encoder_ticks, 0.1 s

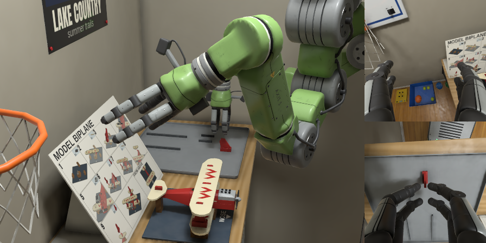R joints 1 -30 69 66 48 -131 -54, 434 -203 85, 0 0 -100, -18 98 0, 13, tips 19 -16 146, 18 13 146, -18 13 146, -18 -13 145. L joints 78 -13 65 98 104 -140 98, 338 545 410, 78 21 -58, 8 -97 -24, 126, tips 18 74 147, 18 -74 147, -18 -74 147, -18 74 147. Torso joints 785. Base. Camera -54 1204 715, 38 -85 -37, -91 -40 -2
2061,1702,2833,2794,2594,555,1435,13,19,-16,146,18,13,146,-18,13,146,-18,-13,145,2941,1896,2787,3165,3229,460,3167,126,18,74,147,18,-74,147,-18,-74,147,-18,74,147,785,0,0,2048

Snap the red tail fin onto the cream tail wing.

2061,1703,2831,2794,2590,557,1434,16,19,-16,146,18,16,147,-18,17,146,-18,-16,146,2939,1896,2787,3165,3228,460,3167,126,18,74,147,18,-74,147,-18,-74,147,-18,74,147,785,0,0,2048
